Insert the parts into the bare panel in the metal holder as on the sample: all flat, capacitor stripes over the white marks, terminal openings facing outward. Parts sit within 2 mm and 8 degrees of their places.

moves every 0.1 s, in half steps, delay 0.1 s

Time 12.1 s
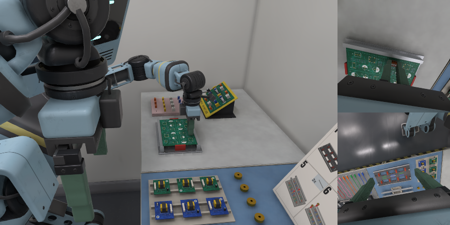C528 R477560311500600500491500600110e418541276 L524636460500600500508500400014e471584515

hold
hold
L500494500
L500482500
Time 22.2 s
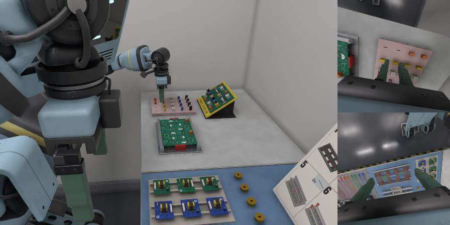C528 R477560311500600500491500600110e418541276 L492631527500600500492500600026e422591547

L468522549
L481514530
L490506514
hold
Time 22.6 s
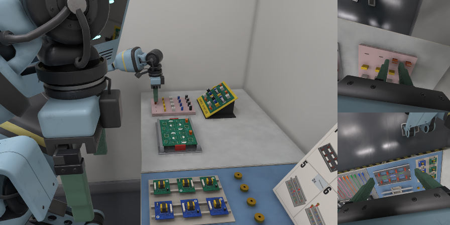C528 R477560311500600500491500600110e418541276 L486634536500600500492500600026e411593548

hold
hold
L500510500
L500518500
L500518500
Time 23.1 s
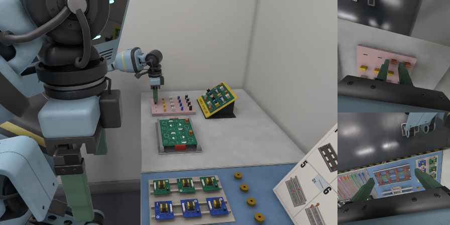C528 R477560311500600500491500600110e418541276 L486636536500600500492500600026e410593548

L500512500500500500495
L500506500
L500504500
hold
